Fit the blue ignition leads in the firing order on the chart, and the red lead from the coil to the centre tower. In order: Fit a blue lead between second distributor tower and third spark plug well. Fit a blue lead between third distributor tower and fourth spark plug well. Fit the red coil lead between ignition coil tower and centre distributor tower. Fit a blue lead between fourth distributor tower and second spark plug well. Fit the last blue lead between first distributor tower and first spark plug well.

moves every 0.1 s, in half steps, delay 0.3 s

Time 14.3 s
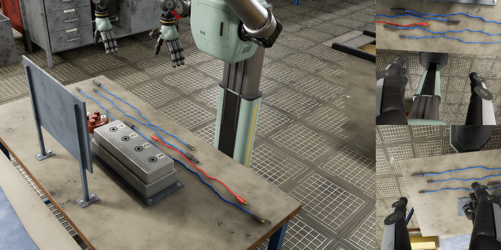C534 R405684697501600500565499424126t500425645i523574647m500574647r477574647e449581750 L484666631500600500434500575126t500576645i523426647m500426647r477426647e531572574

R501480503e497480497 L502480501e497480503
R502462501e497466497 L502464501e497466501
R504450500e499456497 L504452500e499458502
R505444498e502454496 L506444500e501454503
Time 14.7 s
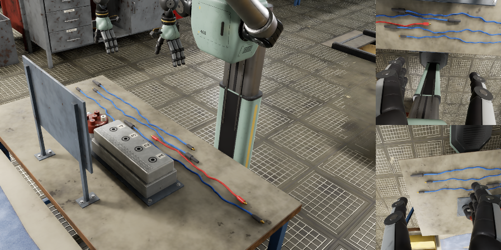C534 R405682697501600500565499424126t500425645i523574647m500574647r477574647e449579750 L484664631500600500434500575126t500576645i523426647m500426647r477426647e532570575

R504448500e500456496 L504448500e501456503
R504456502e497460497 L503458499e497460501
R502460501e497460497 L503460499e497460501
R502460501e497460497 L502460501e497460503
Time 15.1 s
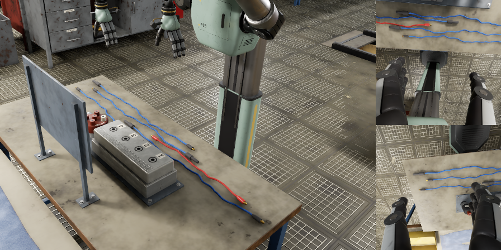C534 R405670696501600500565499424126t500425645i523574647m500574647r477574647e450569750 L484653631500600500434500575126t500576645i523426647m500426647r477426647e532560575

R504460500e497460497 L502462501e495462502
R504468500e493466497 L504472500e492466499
R504484500e493480497 L507486499e494482500
hold
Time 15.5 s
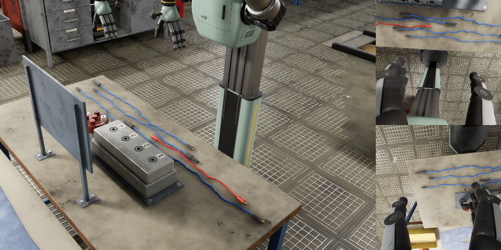C534 R405662697501600500565499424126t500425645i523574647m500574647r477574647e450560750 L484644631500600500434500575126t500576645i523426647m500426647r477426647e532551575

hold
L502496501
hold
E501501
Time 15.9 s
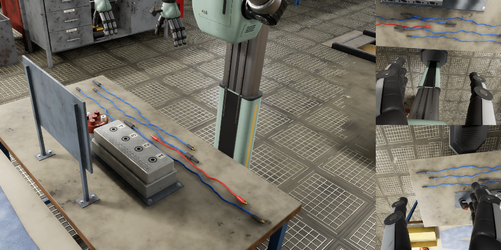C534 R405661697501600500565499424126t500425645i523574647m500574647r477574647e449558750 L484643631500600500434500575126t500576645i523426647m500426647r477426647e531549574

E516509
E542524
E565538
E572543
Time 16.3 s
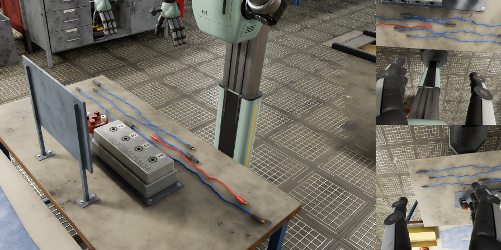C534 R405660697501600500565499424126t500425645i523574647m500574647r477574647e449558750 L484643631500600500434500575126t500576645i523426647m500426647r477426647e531549574

E555533
hold
hold
hold
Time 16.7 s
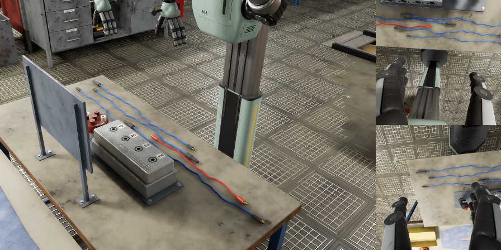C534 R405660696501600500565499424126t500425645i523574647m500574647r477574647e449558750 L484643631500600500434500575126t500576645i523426647m500426647r477426647e531549574

hold
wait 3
Li500497499r500497499
Li500489495r500489495
Li500480489r500480489
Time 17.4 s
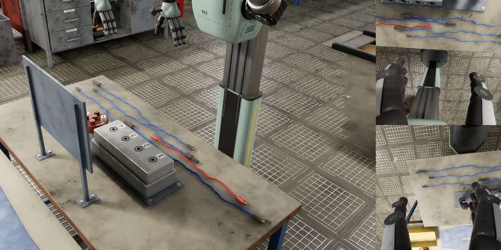C534 R405660696501600500565499424126t500425645i523574647m500574647r477574647e449558750 L484643631500600500434500575126t500576645i523426647m500426647r477426647e531549574

Li500481489r500481489
Li500484489r500484489
Li500489491r500489491
Li500493494r500493494
hold
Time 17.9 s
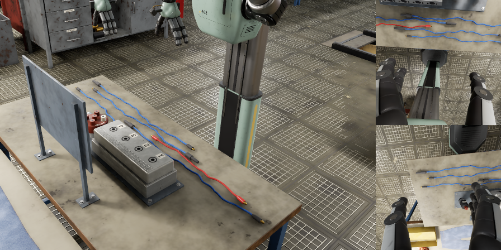C534 R405660697501600500565499424126t500425645i523574647m500574647r477574647e449558750 L484643631500600500434500575126t500576645i523406636m500426647r477406636e531549574

hold
Ri500503499r500503499
Ri500512495r500512495
Ri500518491r500518491
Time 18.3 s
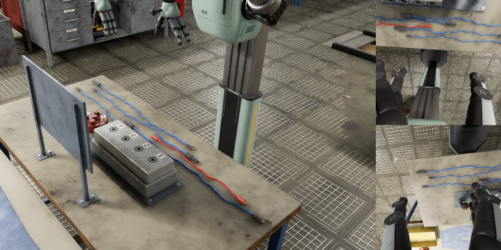C534 R405660697501600500565499424126t500425645i523574647m500574647r477574647e449558750 L484643631500600500434500575126t500576645i523398629m500426647r477398629e531549574

Ri500518490r500518490
Ri500518487r500518487
hold
hold
hold
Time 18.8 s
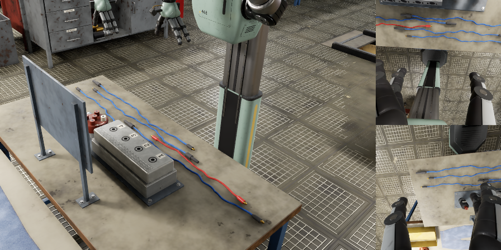C534 R405660697501600500565499424126t500425645i523593637m500574647r477593637e449558750 L484643631500600500434500575126t500576645i523398629m500426647r477398629e531549574

Rt500501500i500503497r500503497 L513508485499496502500t500499500m500501500
Rt500504500m500496500 L523518467497490500500t500496500m500504500
Rt500507500m500493500 L531528453497486500500t500493500m500508500
Rt500510500m500490500 L537534442496484502500t500490500m500510500
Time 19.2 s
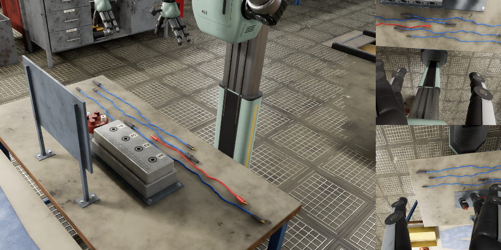C534 R405660697501600500565499424126t500424645i523600632m500574647r477600632e449558750 L484643630500600500434500575126t500576645i523398629m500426647r477398629e532549573

Rt500511500m500490500 L544540432496480502500t500489500m500510500
Rt500509500m500490500 L546544426496476502500t500491500m500510500
Rt500508499m500489499 L547548422493476502500t500493500m500510500
Rt500506499m500489499 L544548419493476502500t500494500m500511500e535522456
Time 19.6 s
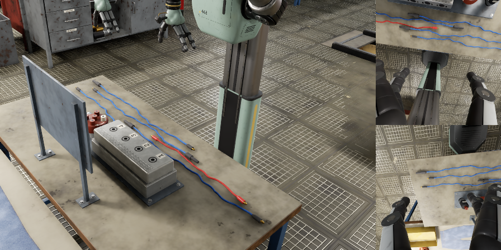C534 R405660696501600500565499424114t500433645i523599632m500564647r477599632e449558750 L491650619499600497426502567113t500567645i523398629m500436647r477398629e537553564

Rt500506500m500489500 L541550416493474502500t500494499m500511500
Rt500507500m500490498 L537550415493474502500t500493499m500511497
Rt500508500m500489494 L537550415493476502500t500493499m500511492
Rt500509500m500489489 L538550417494476500500t500492500m500511489
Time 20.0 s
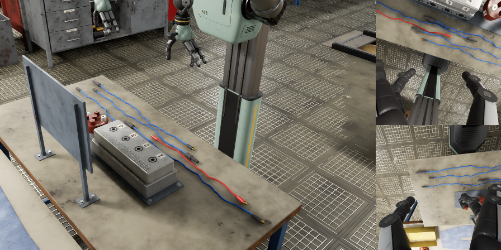C534 R405660696501600500565499424091t500442645i523599632m500551646r477599632e449558750 L499661601499600493415503552092t500558646i523398629m500449647r477398629e545559553

Rt500509498m500489486 L543550418494476500500t500491499m500510487e544534462
Rt500509495m500490490 L546548420493478502500t500491495m500510491
Rt500509492m500490495 L550548421493478502500t500491492m500510495
Rt500509490m500497499 L554546423493476502500t500491489m500510498
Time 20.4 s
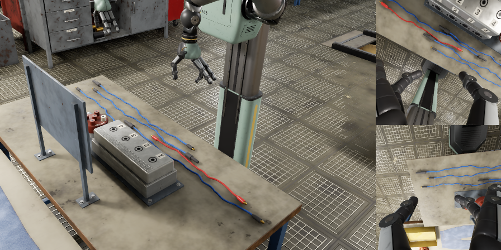C534 R405660696501600500565499424068t500450645i523599632m500536638r477599632e449558750 L507672582500599489406504535069t500550645i523398629m500464638r477398629e554567543

Rt500509488m500496500 L559546424493476499500t500491488m500506500
Rt500509491m500496500 L559546427493476499500t500490491m500505500e555534476
Rt500508495 L559546427493474499500t500491495e558534479
Rt500507498m500498500 L559546426494474500500t500493499e558536485
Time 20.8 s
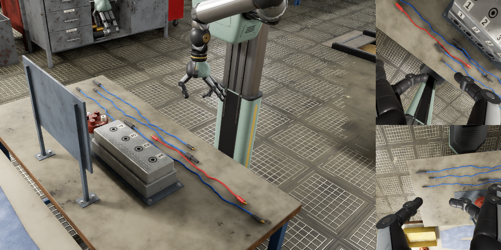C534 R405660697501600500565499424047t500462636i523599632m500527631r477599632e449558750 L518683564502599484402505518045t500538636i523398629m500476631r477398629e567576535

Rt500496504m500497499 L554548423493476499500t500494500e563548483
Rt500504501i500503498m500500499r500503498 L548548420493476499500e561556484
Rt500504500m500501500 L548548420493476499500t500495499i500501501m500504498r500501501e550546491
Rt500505498i500503497m500501500r500503497 L547548419493476499500t500499500i500499500m500500499r500499500e544546496
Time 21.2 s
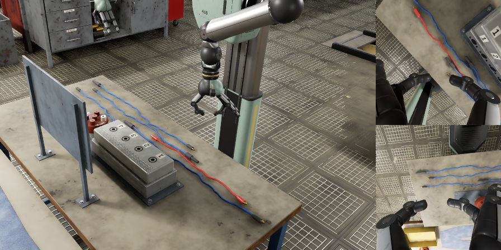C534 R405660696501600500565499424034t500472629i523599632m500523631r477599632e449558750 L530693547506598481400506498031t500528629i523398629m500479631r477398629e581585531

L546550420493476499500m500501500e542546497
L546548420494474498500t500499500m500498501e534552498
L547548419493474496500e527544500
L548550417493476496500e518542500
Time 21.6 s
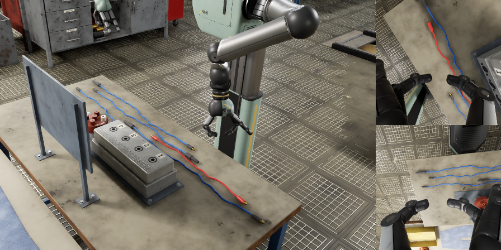C534 R405660696501600500565499424032t500474629i523601630m500523630r477601630e449558750 L540705529511597478402507480026t500524629i523397629m500481630r477397629e593595530

Re500500497 L545548417493476499500t500499500e514540502
Re498498496 L544548419493476499500e509540502
L547550419493476496500e497540500
L547548419493476496500
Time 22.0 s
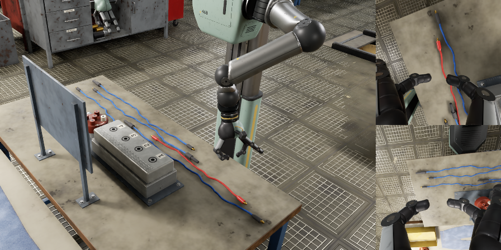C534 R405660696501600500565499424031t500474629i523602629m500523630r477602629e449558750 L550715511518596477408508462027t500524629i523399630m500479630r477399630e598605530

L544546422494476498500
L543544426494478498500
L538540432494480498500
L533532441494484498500e472536502
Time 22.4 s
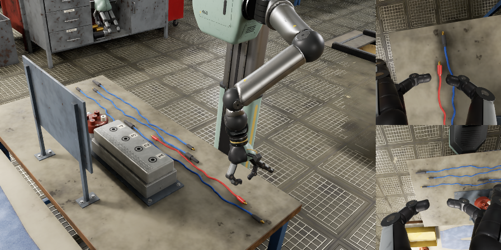C534 R405660696501600500565499424031t500474629i523602629m500523630r477602629e449558750 L561727493525594477417508445026t500523629i523399630m500479630r477399630e596612530

L527526454496486499500e476538503
L522520469497490500500e477526502
L512510484497494500500e483512501
Le492506501
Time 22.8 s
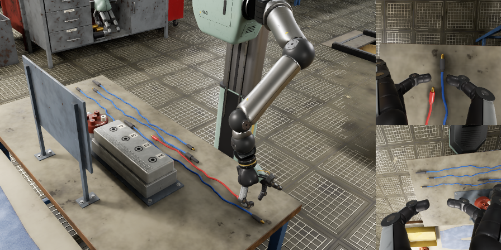C534 R405660696501600500565499424031t500474629i523602629m500523630r477602629e449558750 L568735479530593478426508433026t500523629i523399630m500479630r477399630e590620530

hold
hold
hold
hold
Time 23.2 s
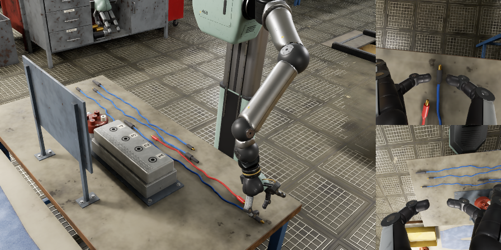C534 R405660696501600500565499424031t500474629i523602629m500523630r477602629e449558750 L570737475531593478429507430026t500523629i523399630m500479630r477399630e588621530

R503498503 L500496503
R503498505
hold
hold
R502498501
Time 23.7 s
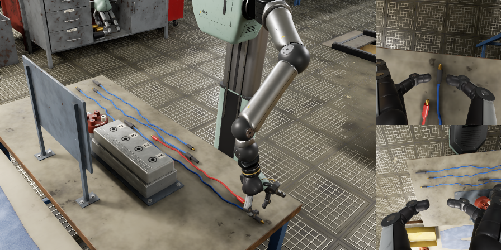C534 R406660696501600500565499424031t500474629i523602629m500523630r477602629e449558750 L570737476531593478429507430026t500523629i523399630m500479630r477399630e589621530

hold
hold
R502500504
R503504508498502499500
R504508511494504498500
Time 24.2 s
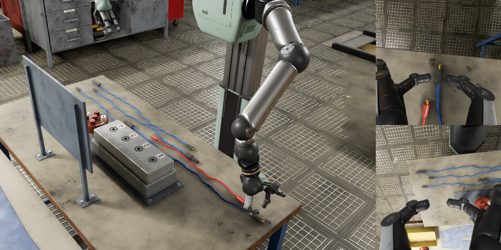C534 R406660696501600500565499424031t500474629i523602629m500523630r477602629e449558750 L570737476531592478429507430026t500523629i523399630m500479630r477399630e589621530

R502512515493506496500
R501516517493506496500
R505522515491506495500e498536527
R507528514488506492500e498548536
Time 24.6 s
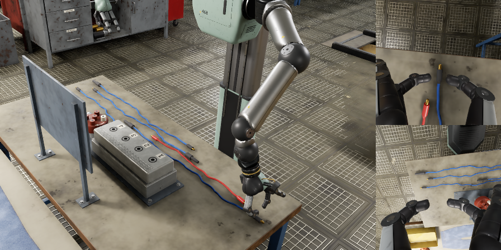C534 R406662698503600497563496422031t500474629i523602629m500523630r477602629e450560754 L570737476531593478429507430026t500523629i523399630m500479630r477399630e589621530

R511534512487508491500e498552536
R515540507485508490500e498558536
R518546500484504488500e495564530
R524554491484502488500e492574527
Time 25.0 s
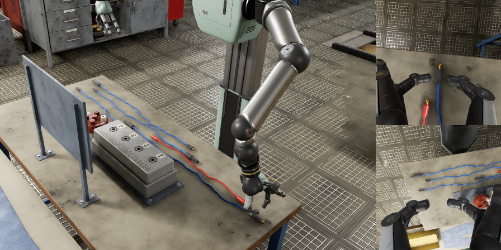C534 R407668700508599488558486420031t500474629i523602629m500523630r477602629e450570761 L570737476531592478429507430026t500523629i523399630m500479630r477399630e589621530

R528558480482502487500e490582523
R535560466481500486500e487588512
R542562452480496483500e482596505
R547562437480490483500e475600492
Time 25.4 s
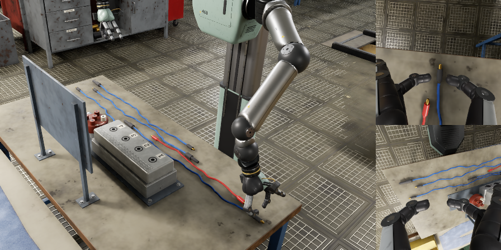C534 R412680698516595475554470421031t500474629i523602629m500523630r477602629e449585767 L570737476531592478429507430026t500523629i523399630m500479630r477399630e589621530

R551560423479486484500e475600480
R559554411481484486500e471598469
R564548399481480486500e467596453
R569538390482474487500e459584435
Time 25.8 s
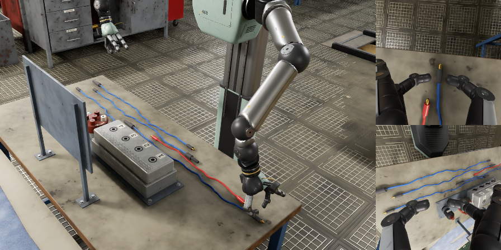C534 R422693684530588463554452431031t500474629i523602629m500523630r477602629e445605766 L570737476531592478429507430026t500523629i523399630m500479630r477399630e589621530

R576534388484468488500e456576419
R576522388485466493500e457564409
R582516391488462495500e458550399
R582510397490460499500e457534388
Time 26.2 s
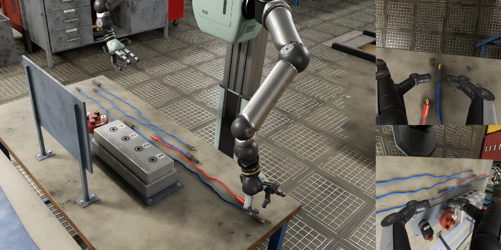C534 R437702660546579459560438449031t500474629i523602629m500523630r477602629e437624753 L570737476531592478429507430026t500523629i523399630m500479630r477399630e589621530

R580506405492458503500e459518379
R574502418495456509500e465504376
R567500429498456511500e472490377
R560498441500456516500e477476374
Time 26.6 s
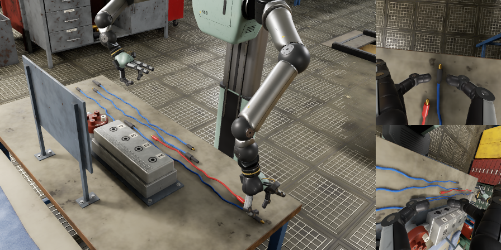C534 R454705637559575470571434475031t500474629i523602629m500523630r477602629e427631730 L570737476531592478429507430026t500523629i523399630m500479630r477399630e589621530

R548500454501456520500e485462378
R534500464503456521500e492452381
R521500473505460525500e499444388
R509498481505462528500e507442395
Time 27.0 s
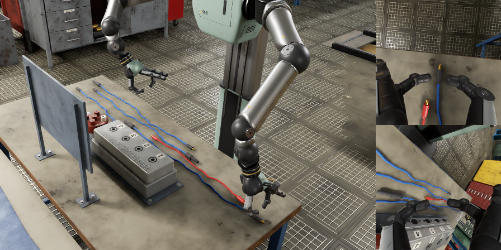C534 R467706624557582490582443501031t500474629i523602629m500523630r477602629e422627704 L570737475531593478429507430026t500523629i523399630m500479630r477399630e589621530

R496498486506464529500e514436401
R484496491506466529500e518434409
R474494493508470531500e524434418
R466490494508474531500e529438427
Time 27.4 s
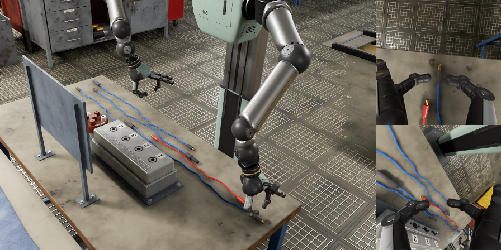C534 R468706619540592508588460525031t500474629i523602629m500523630r477602629e423614682 L570737475531593478429507430026t500523629i523399630m500479630r477399630e589621530

R461486496508476528500e531442437
R459484499508478528500e533442444
R459482499506482527500e531452453
R462482498506486524500e530458460
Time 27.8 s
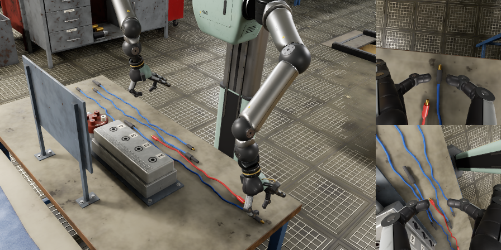C534 R460704617516597519588477542031t500474629i523602629m500523630r477602629e429600667 L570737475531593478429507430026t500523629i523399630m500479630r477399630e589621530

R464482498504488520500e530466462
R470484501504490517500e525472471
R476484500504492514500e521480476
R483490501502496510500e514488483
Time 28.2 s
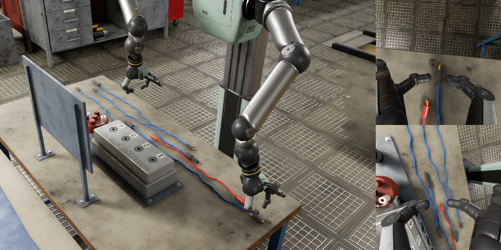C534 R451701617496597524585490551031t500474629i523602629m500523630r477602629e434590658 L570737476531593478429507430026t500523629i523399630m500479630r477399630e589621530

R490494502500498506500
hold
hold
R502498504
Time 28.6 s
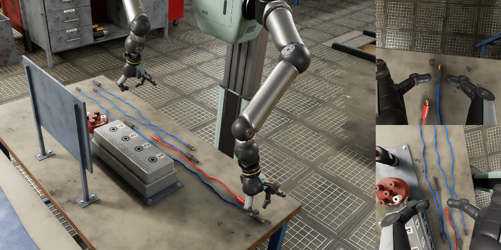C534 R447699616488596526584496554031t500474629i523602629m500523630r477602629e437586656 L570737475531593478429507430026t500523629i523399630m500479630r477399630e589621530

hold
R500502503
R500518503503496503500
R503540503507494504500
R503560503510492506500
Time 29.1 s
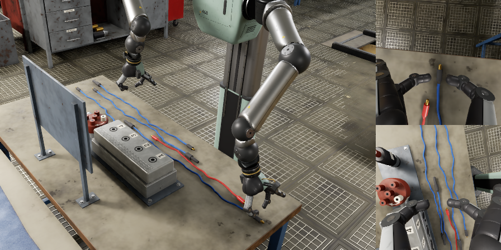C534 R447699616488596526584496554031t500474629i523602629m500523630r477602629e437587656 L570737475531593478429507430026t500523629i523399630m500479630r477399630e589621530

R502574501513492509500
R502586501515490510500
R503592503515488510500
R502588504514488512500
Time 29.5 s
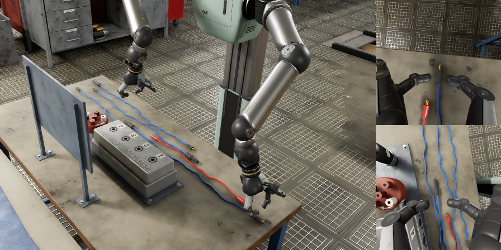C534 R447711616482593533581495559031t500474629i523602629m500523630r477602629e443596646 L570737475531593478429507430026t500523629i523399630m500479630r477399630e589621530

R502574504512490511500
R503558503509492508500
R503544503505494507500
R502522504502496504500
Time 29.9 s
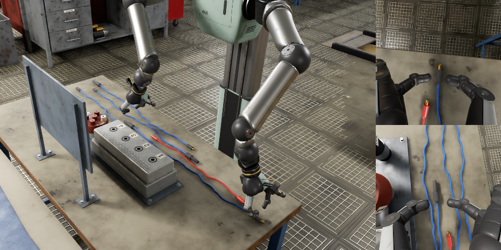C534 R447730616472587541576494564031t500474629i523602629m500523630r477602629e454613636 L570737475531593478429507430026t500523629i523399630m500479630r477399630e589620530

hold
R499500504
hold
R500502503 L500500503
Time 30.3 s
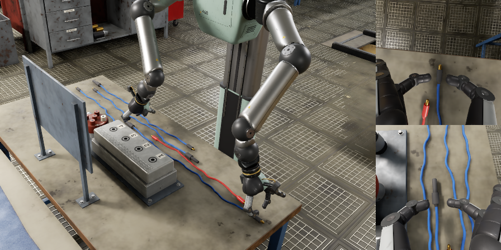C534 R447736616468585543574494567031t500474629i523602629m500523630r477602629e459619633 L570737475531593478429507430026t500523629i523399630m500479630r477399630e589620530

R499516504 L499514507
R495534506e509542502 L498530511500502500500
R493544508 L498542511
R495544509 L498542509
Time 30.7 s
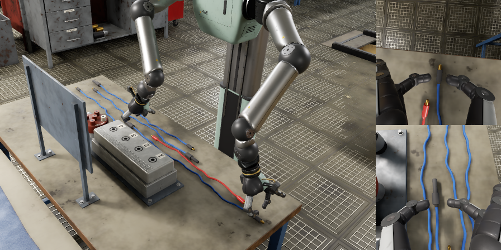C534 R447737616468585542574495567031t500474629i523602629m500523630r477602629e459621633 L570739476531593478429507430026t500523629i523399630m500479630r477399630e588621530

R498536506e516544503 L498532506
R499526504e514540502 L502522504
R499512504e509524502 L502510504
R502504504
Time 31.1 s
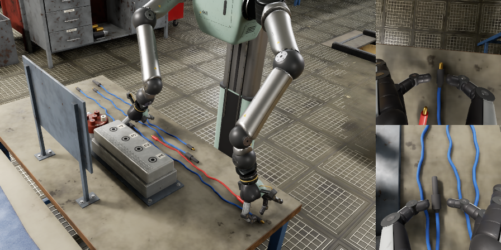C534 R446747617468585542574494567031t500474629i523602629m500523630r477602629e461630635 L569748477531593478428507431026t500523629i523399630m500479630r477399630e584627531

R502502504500498500500
R502502504 L502504504t500501502
Rt500500501
Rm500499500 Lt500500502m500502500
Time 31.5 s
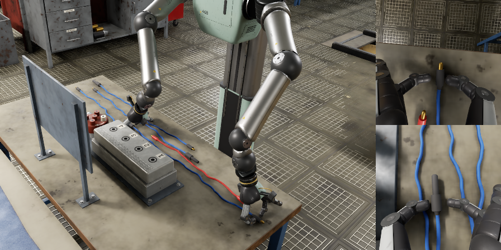C534 R446748617468585542574495567031t500475628i523602629m500523630r477603629e462632635 L569749477530593477428506431025t500522628i523399630m500479630r477399630e584628531

Rt500504500m500495500 L502504507t500497502m500505500
R505502504t500504500
Rt500504500m500495500 Lt500497501m500505500r500499499
Rt500504500m500495500 Lt500497501m500505500
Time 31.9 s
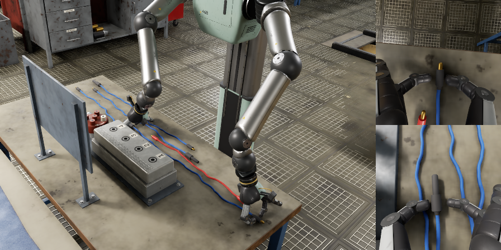C534 R446748617467585542574495567029t500475629i523602629m500522630r477603629e462632635 L569749477530593477428506431023t500521628i523399630m500481631r477398630e584628531

Rm500495500 Lm500505500
Rt500503500m500495500 Lt500498501m500505500
Rt500504500m500495500 Lt500497501m500505500
Rt500499500m500495500 Lt500499500i500499499m500505497
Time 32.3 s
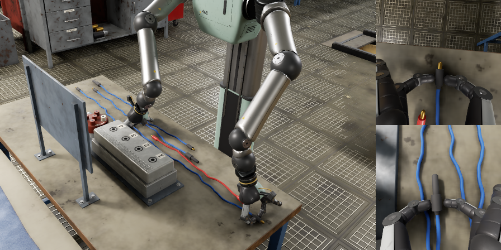C534 R446748617467585542574495567020t500478629i523602629m500516630r477603629e462632635 L569749477530593477428506431013t500518627i523399630m500487631r477398630e584628531

Rt500503499m500494497r500499501 Lt500491496i500502501m500516489r500502501
Rt500512494i500495504m500483489r500495504 Lt500485491i500505504m500525480r500505504
Rt500519489i500494505m500474480r500494505 Lt500483490i500507505m500526479r500508506
Rt500521488i500494505m500472478r500494505 Lt500482490i500505504m500527479r500508507
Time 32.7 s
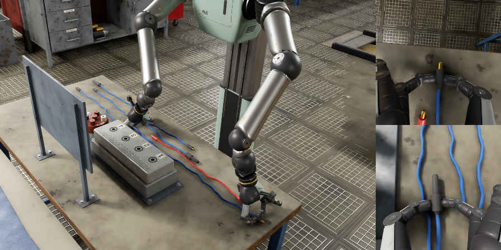C534 R446748617467585542574495567016t500479628i523602629m500512631r477603629e462632635 L569749477530593477428507431009t500517627i523400632m500490630r477399631e584628532

Ri500494505r500494505 Li500503502r500509507
Rt500521488i500494505m500471477r500494505 Li500501501m500528478
Rt500521487i500493505r500494505 Lt500482489i500501501
Ri500493504m500470476r500494505 Li500502501r500508506
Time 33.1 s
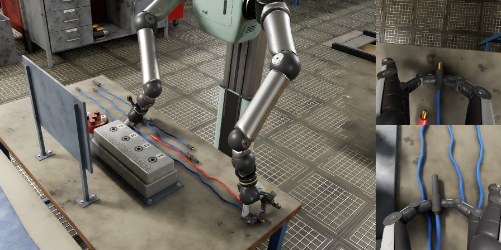C534 R446748617468585542574495567013t500481628i523596635m500512630r477601630e462632635 L570749477531593479428508431008t500516627i523409639m500490630r477402633e583628532

Rt500521487i500494504r500494505
Ri500493504
Ri500493504r500494505
R502502504i500496502m500469475 L502502501
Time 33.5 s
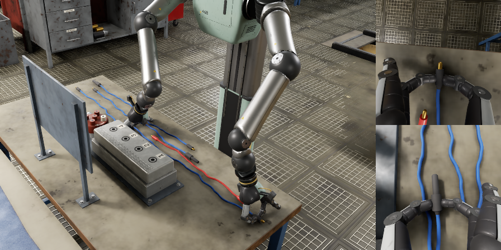C534 R446748617468585542574495567013t500481629i523588640m500512631r477600631e462632635 L569749477531593478428508431008t500515627i523414642m500490630r477402633e583628532

R503492503i500497501 L500492503
R502482501 L499482504
R503468500t500521486i500497501r500494505 L498466506
R507454498t500518489i500496502m500472480r500493505 L495454509t500484490m500527479r500506504
